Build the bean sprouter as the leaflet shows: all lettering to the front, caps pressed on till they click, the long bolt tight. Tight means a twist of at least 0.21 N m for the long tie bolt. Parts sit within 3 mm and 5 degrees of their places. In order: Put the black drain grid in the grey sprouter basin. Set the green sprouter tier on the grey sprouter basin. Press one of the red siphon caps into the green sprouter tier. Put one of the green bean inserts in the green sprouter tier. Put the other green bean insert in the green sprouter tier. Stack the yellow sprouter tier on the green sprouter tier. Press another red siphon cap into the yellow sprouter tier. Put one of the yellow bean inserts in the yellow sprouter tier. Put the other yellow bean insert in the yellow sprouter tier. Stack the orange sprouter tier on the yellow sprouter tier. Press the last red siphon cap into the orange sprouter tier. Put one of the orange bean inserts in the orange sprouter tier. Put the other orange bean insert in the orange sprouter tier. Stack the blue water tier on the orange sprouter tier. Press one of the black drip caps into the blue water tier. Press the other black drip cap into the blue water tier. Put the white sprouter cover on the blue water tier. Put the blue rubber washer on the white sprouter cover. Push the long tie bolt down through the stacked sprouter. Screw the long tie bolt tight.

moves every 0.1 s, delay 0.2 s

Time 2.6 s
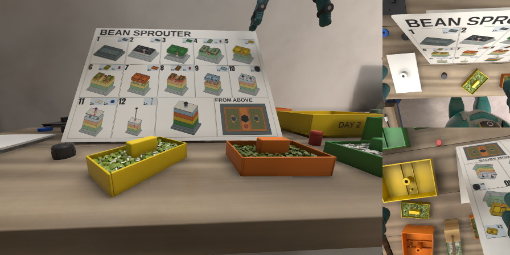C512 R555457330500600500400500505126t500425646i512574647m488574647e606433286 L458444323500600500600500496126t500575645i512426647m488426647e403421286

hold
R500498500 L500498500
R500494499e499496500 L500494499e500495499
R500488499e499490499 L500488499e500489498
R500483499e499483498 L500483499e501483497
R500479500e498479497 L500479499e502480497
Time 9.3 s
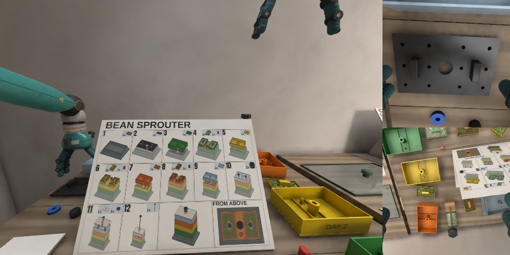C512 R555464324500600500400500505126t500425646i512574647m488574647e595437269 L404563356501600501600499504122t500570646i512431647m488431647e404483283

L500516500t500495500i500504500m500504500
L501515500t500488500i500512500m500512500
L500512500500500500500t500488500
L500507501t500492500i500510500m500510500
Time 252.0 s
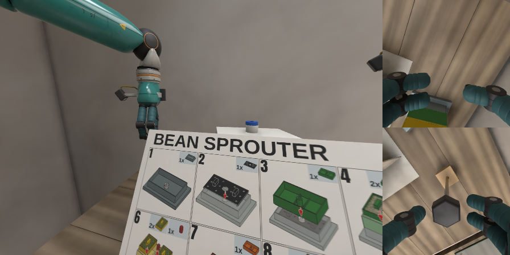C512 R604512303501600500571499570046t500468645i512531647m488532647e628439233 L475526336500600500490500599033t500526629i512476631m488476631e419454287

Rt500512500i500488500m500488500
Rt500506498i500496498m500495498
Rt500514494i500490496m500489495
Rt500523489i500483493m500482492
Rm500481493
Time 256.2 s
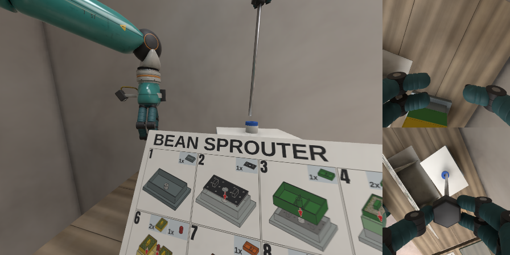C512 R537445329501600502563498577023t500480645i512520646m488520646e566417265 L475526336500600500490500599033t500526629i512476631m488476631e419454287

R501502497
R501502497
R500502497
R500503499
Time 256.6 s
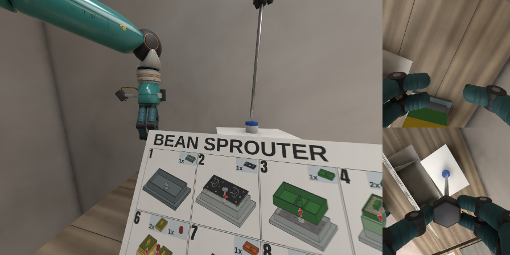C512 R538446327501600502563498577023t500480645i512520646m488520646e568416264 L475526336500600500490500599033t500526629i512476631m488476631e419454287

R500503500
R501504500
R501504500
R500503500
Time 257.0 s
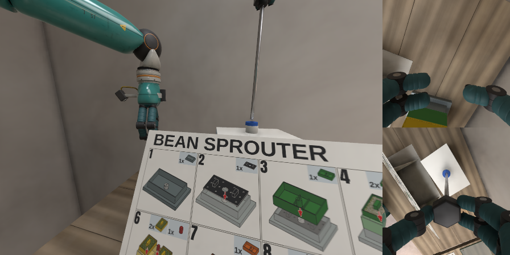C512 R538447327501600502563498577023t500480645i512520646m488520646e570416264 L475526336500600500490500599033t500526629i512476631m488476631e419454287

R500503500
R500503499
R500503499
R500503499
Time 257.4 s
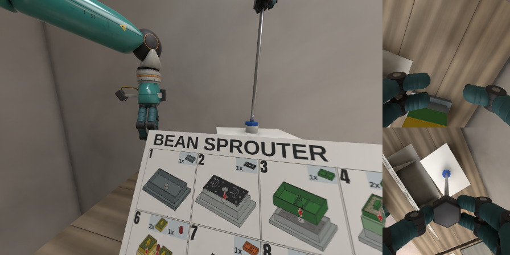C512 R538449327501600502563498577023t500480645i512520646m488520646e571416264 L475526336500600500490500599033t500526629i512476631m488476631e419454287

R500504499
R501504500
R501504500
R500505500
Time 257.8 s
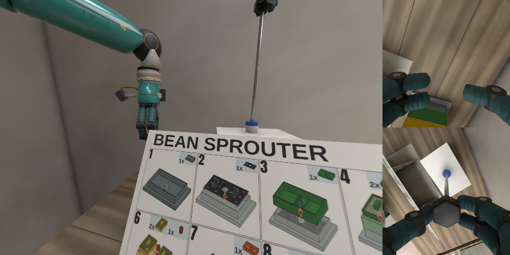C512 R538450326501600501563498577023t500480645i512520646m488520646e573416264 L475526336500600500490500599033t500526629i512476631m488476631e419454287

R500505500
R500504500
R500503500
hold
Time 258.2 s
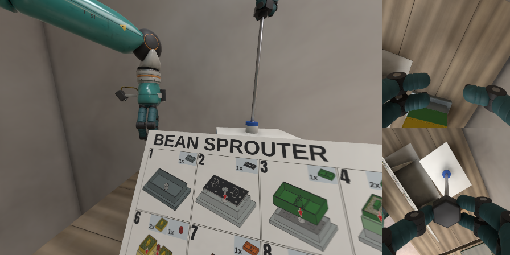C512 R538452326501600501563498577023t500480645i512520646m488520646e574417264 L475526336500600500490500599033t500526629i512476631m488476631e419454287

hold
hold
R501508501
R501518502
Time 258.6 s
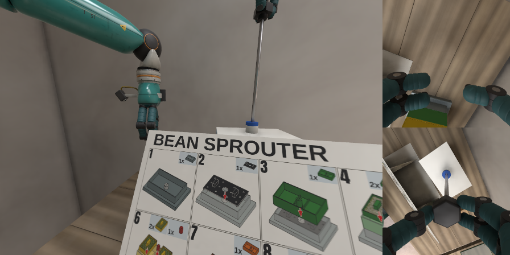C512 R538453326501600501563498577023t500480645i512520646m488520646e575417264 L475526336500600500490500599033t500526629i512476631m488476631e419454287

R502526502e510504500
R502528501499500501500e509504502
R500530500
R500531500
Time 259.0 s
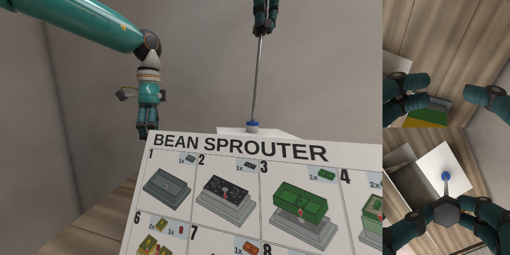C512 R539462327501600501563499577023t500480645i512520646m488520646e577418264 L475526336500600500490500599033t500526629i512476631m488476631e419454287

R500531500
R500530500
R500530500
R501530500
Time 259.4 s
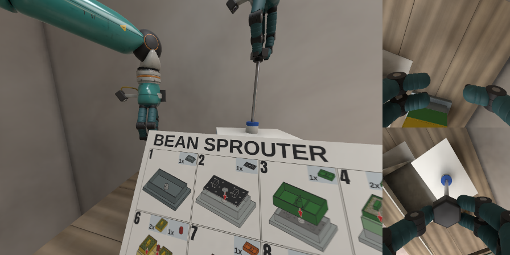C512 R539475327500600500563500577023t500480645i512520646m488520646e582421266 L475526336500600500490500599033t500526629i512476631m488476631e419454287

R501531500e504506503
R500530500
R499530500
R500530500
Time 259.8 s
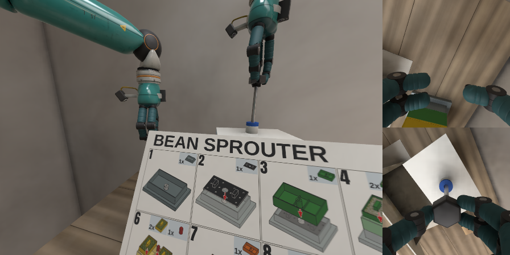C512 R539489327500600500563500577023t500480645i512520646m488520646e584425267 L475526336500600500490500599033t500526629i512476631m488476631e419455287

R501525500
R500518500
R500514500
R500512500
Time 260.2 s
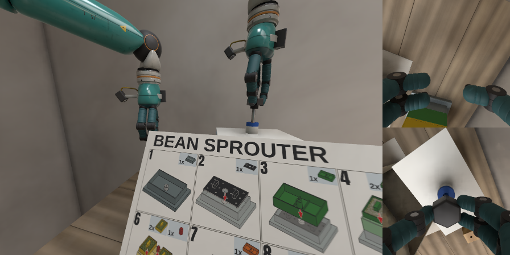C512 R539501327500600500563500577023t500480645i512520646m488520646e586429269 L475527336500600500490500599033t500526629i512476631m488476631e419455287

R500507500
hold
hold
R500500500
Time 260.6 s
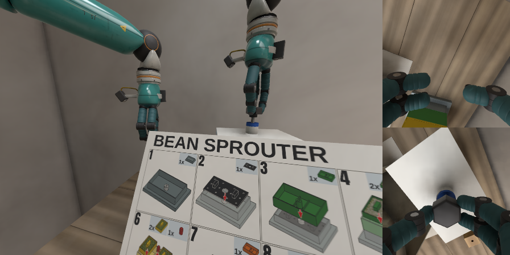C512 R539505327500600500563500577023t500480645i512520646m488520646e586431271 L475526336500600500490500599033t500526629i512476631m488476631e419455287

R500501500
R500502500
R500503500
R500503500
R500503500
R500503500
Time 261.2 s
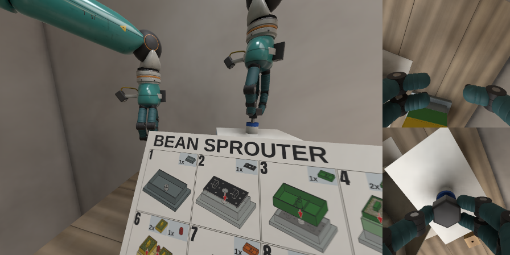C512 R539506327500600500563500577023t500480645i512520646m488520646e586432271 L475526336500600500490500599033t500526629i512476631m488476631e419455287

R500503500
R501503500
hold
R500500500
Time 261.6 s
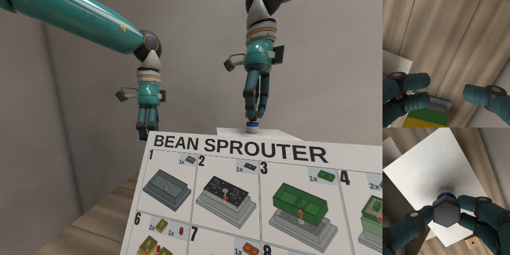C512 R539507327500600500563500577023t500480645i512520646m488520646e586432271 L475526336500600500490500599033t500526629i512476631m488476631e419455287

R501500500
hold
hold
hold
hold
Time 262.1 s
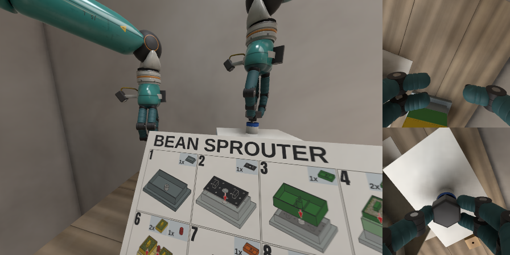C512 R539507327500600500563500577023t500480645i512520646m488520646e587432271 L475527336500600500490500599033t500526629i512476631m488476631e419455287

R501501500500508500500
R502501500500519500500
R502501500500534500500
R501501500500548500500e492491498
R501501500500555500500
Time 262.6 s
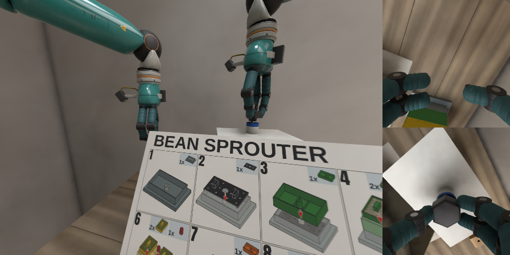C512 R539507327500600501569500572023t500480645i512520646m488520646e586432271 L475526336500600500490500599033t500526629i512476631m488476631e419455287

R501501500500557500500
R501501500500557500500e489488496
R501501500499557500500
R501501500499557500500e493494498
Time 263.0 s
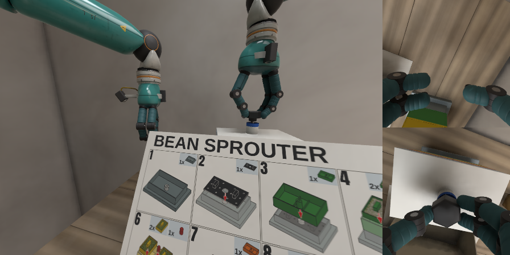C512 R539507327500600501600500500023t500479645i512520646m488519646e583428270 L475527336500600500490500599033t500526629i512476631m488476631e419455287

R502501500500557500500e497497499
R502501500500557499500e498499500
R501501500500554499500e501502501
R502501500500542500500
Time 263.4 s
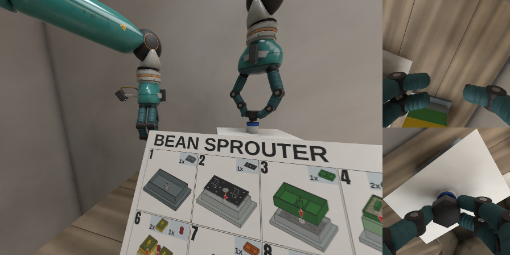C512 R539507328500600501567501426023t500479645i512520646m488519646e580424268 L475526336500600500490500599033t500526629i512476631m488476631e419454287

R502501500500531500500
R502501500500537500500e500500500
R502500500500548500500e504503501
R502500500499555500500
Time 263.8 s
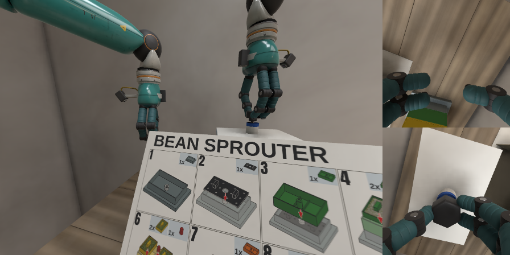C512 R539507328500600501510501400023t500480645i512520646m488520646e579424268 L475526336500600500490500599033t500526629i512476631m488476631e419455287

R502500500499557500500e498500501
R502500500500557500500e499499500
R502500500500557500500e502500499
R502500500500557500500e501502502
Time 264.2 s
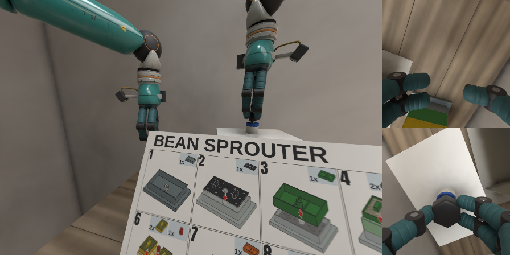C512 R539507328500600501438501421023t500480645i512520646m488520646e580425268 L475527336500600500490500599033t500526629i512476631m488476631e419455287

R502500500500556500500
R501500500500550500500
R501500500499543499500
R501500500499531500500
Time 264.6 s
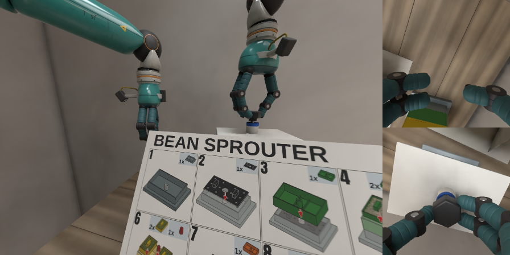C512 R539507328500600501400500492023t500480645i512520646m488520646e579424268 L475526336500600500490501599033t500526629i512476631m488476631e419455287

R501500500500519500500t500517493i500486495m500486495
R501500500500509500500t500506498i500495499m500495499
Rt500499500i500501500m500501500
Rt500498500i500502500m500502500
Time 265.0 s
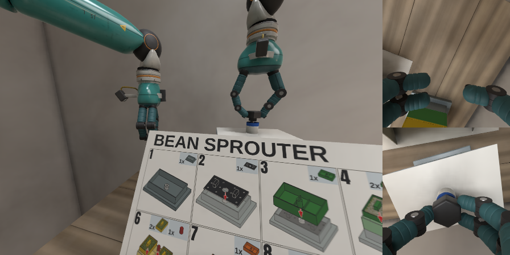C512 R540507328500600501408500539023t500480645i512520646m488520646e576421267 L475526336500600500490500599033t500526629i512476631m488476631e419454287

Rt500497500i500503500m500503500
Rt500496500i500503500m500503500
Rt500493500i500506500m500507500
R500500500m500505500
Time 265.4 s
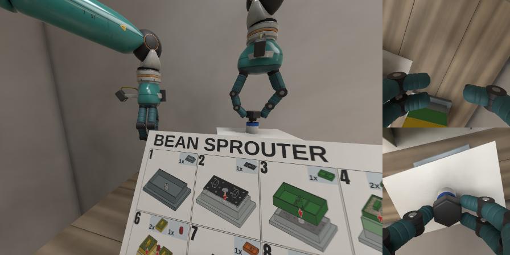C512 R540507328500600501409500541028t500478645i512524646m488523647e576421267 L475526336500600500490500599033t500526629i512476631m488476631e419454287

Ri500503500
Rt500498501
hold
hold
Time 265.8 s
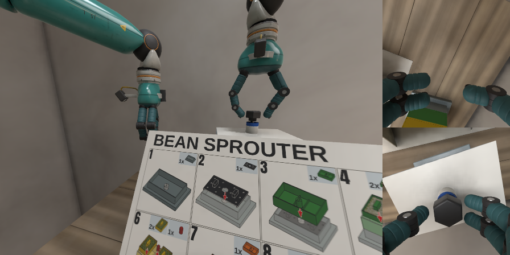C512 R540507328500600501409500541042t500470646i512529647m488529647e576421267 L475526336500600500490500599033t500526629i512476631m488476631e419454287

hold
hold
hold
R499500500
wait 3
R499500499500492500500
R498499498500482500500
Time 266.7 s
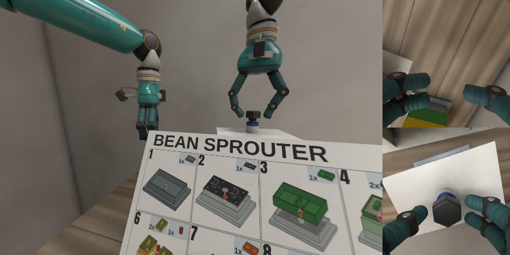C512 R540507328500600501409500541042t500470646i512529647m488529647e576421267 L475526336500600500490500599033t500526629i512476631m488476631e419454287

R498500498500466500500
R499500499500452500500
R500500500500445500500
R501500501500444500500
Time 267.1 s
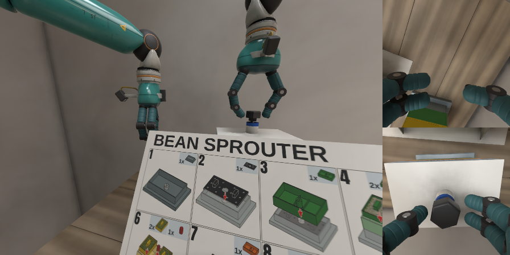C512 R539507327500600501401500515042t500470646i512529647m488529647e578423268 L475526336500600500490500599033t500526629i512476631m488476631e419454287

R501500500500444500500
R500500500501444500500
R500500500501444500500
R500500500500444500500
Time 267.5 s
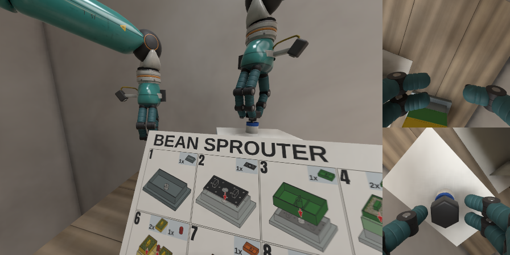C512 R539507327500600501429501430042t500470646i512529647m488529647e583428270 L475526336500600500490500599033t500526629i512476631m488476631e419454287

R500501501500444500500e506509503
R500501501500444500500
R500500500500444500500
R501500500500444500500
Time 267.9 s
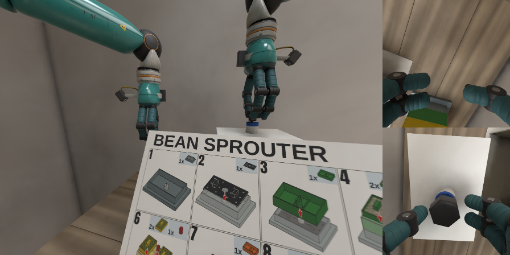C512 R539507327500600501504501400042t500470646i512529647m488529647e587432271 L475526336500600500490500599033t500526629i512476631m488476631e419454287

R500500500500443500500e504508502
R500500500500443500500
R499499500500444500500
R500501500500444499500
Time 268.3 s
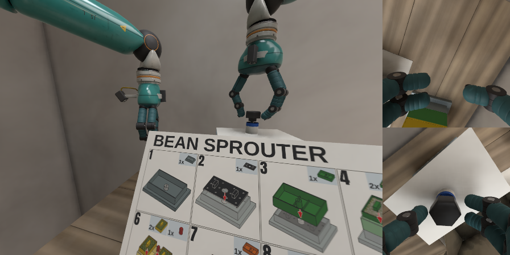C512 R539507327500600501577500436042t500470646i512529647m488529647e590437272 L475526336500600500490500599033t500526629i512476631m488476631e419455287

R500500501501444500500
R501500500500444500500e504506501
R501500500500444500500
R500500500500444500500
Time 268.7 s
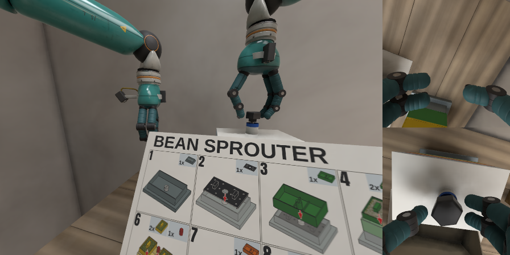C512 R539507327500600501600500504042t500470646i512529647m488529647e591441273 L475527336500600500490500599033t500526629i512476631m488476631e419455287

R500500500500444500500
R500500500500444499500e501506502
R500500500500443499500
R500500500500446500500
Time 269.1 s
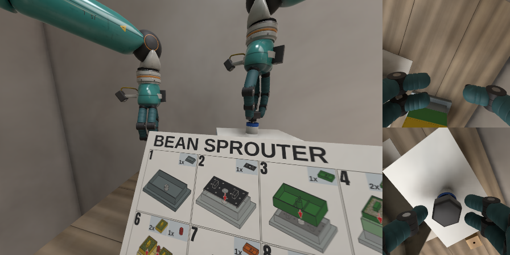C512 R539507327500600501565500576042t500470646i512529647m488529647e593445274 L475526336500600500490500599033t500526629i512476631m488476631e419455287

R500501500500461500500
R500500500500477500500
R499500500500490500500
hold
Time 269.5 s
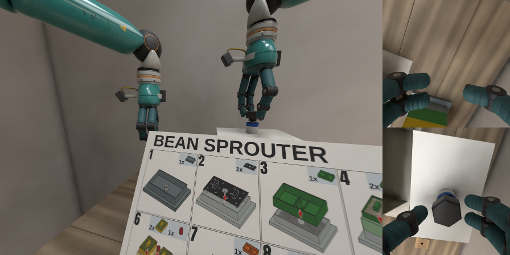C512 R539507327500600501493499600042t500470646i512529647m488529647e594447275 L475526336500600500490500599033t500526629i512476631m488476631e419455287

hold
R500500500500500500500t500505500i500496500m500495500
Rt500513500i500488500m500488500
Ri500488500m500488500
Rt500504499i500498499m500497499
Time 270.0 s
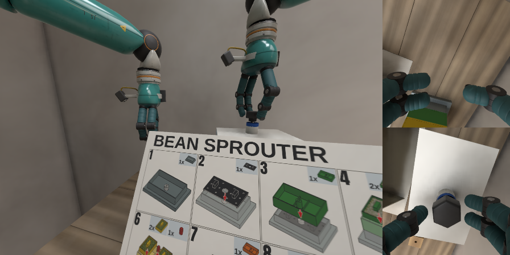C512 R539507327500600501488499599040t500471646i512528647m488528647e594448275 L475526336500600500490500599033t500526629i512476631m488476631e419455287

Rt500510496i500494498m500492497
Rt500520491i500487495m500485494
R500500500500501500500t500524489i500482494m500481493
R500500500500508500500t500524489m500480493e499495499
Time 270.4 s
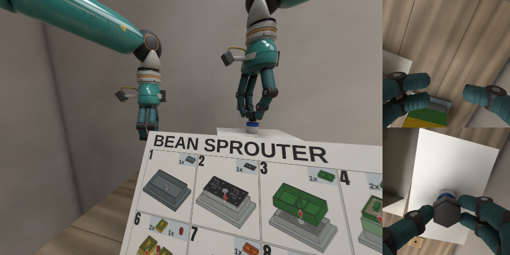C512 R539507327500600501488499599026t500479646i512521646m488522647e594448275 L475526336500600500490500599033t500526629i512476631m488476631e419455287

R500499500500518500500i500482493m500479492
R500499500500535500500t500524489
R501499500500549500500
R501499500500555500500
